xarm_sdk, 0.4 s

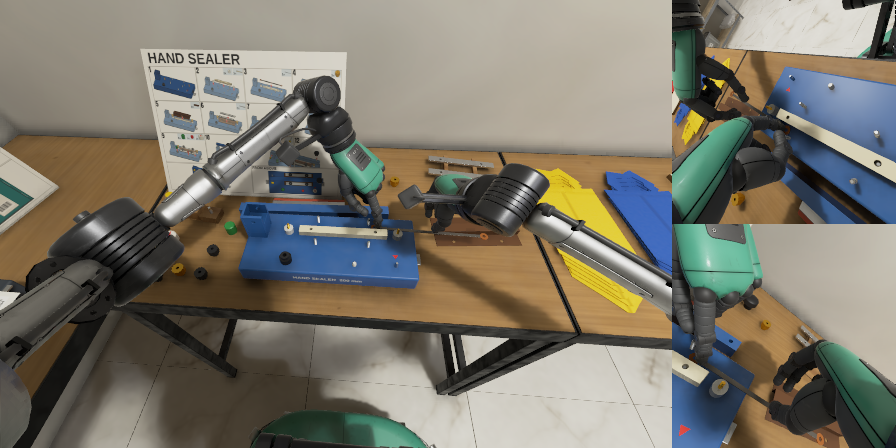R 501 -149 76, 9 1 -100, 100 0 9, 18, tips 15 30 124, 24 63 125, 6 63 125, -10 40 66, -21 39 60. L 538 5 66, 15 9 -98, 45 88 15, 0, tips 33 -78 94, 29 -111 121, 5 -40 64, -10 -37 58, -22 -37 55. Base. Head 4 43. Camera 151 6 495, 61 6 -79, 8 -100 -1
right.set_servo_cartesian([500.6, -149.2, 76.3, 175.0, -0.3, 90.0])
right.set_gripper_position(156)
right.move_thumb(14.9, 30.2, 124.2)
right.move_index(23.8, 63.1, 125.2)
right.move_middle(6.2, 62.7, 124.8)
right.move_ring(-9.9, 39.9, 66.1)
right.move_little(-21.3, 39.0, 59.6)
left.set_servo_cartesian([538.2, 5.0, 65.5, 171.2, 5.2, 151.8])
left.set_gripper_position(0)
left.move_thumb(32.9, -78.1, 94.1)
left.move_index(28.9, -111.5, 121.0)
left.move_middle(5.1, -39.8, 64.2)
left.move_ring(-9.7, -37.3, 58.2)
left.move_little(-22.0, -37.3, 54.5)
base.move(0.0, 0.0, 0.0)
head.move(4.4, 42.7)

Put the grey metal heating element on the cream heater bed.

right.set_servo_cartesian([497.6, -147.5, 72.9, 175.0, -0.3, 89.5])
right.set_gripper_position(126)
right.move_thumb(14.9, 33.2, 124.2)
right.move_index(23.8, 62.1, 125.2)
right.move_middle(6.1, 62.8, 124.8)
right.move_ring(-9.9, 40.9, 64.1)
right.move_little(-20.9, 39.1, 59.0)
left.set_servo_cartesian([538.1, 5.0, 65.1, 171.1, 5.3, 151.9])
left.move_thumb(33.4, -77.6, 94.5)
left.move_index(28.9, -109.5, 120.9)
left.move_middle(5.1, -39.9, 64.1)
left.move_ring(-9.7, -37.2, 58.1)
left.move_little(-21.6, -37.5, 54.9)
base.move(0.1, 0.2, 0.0)
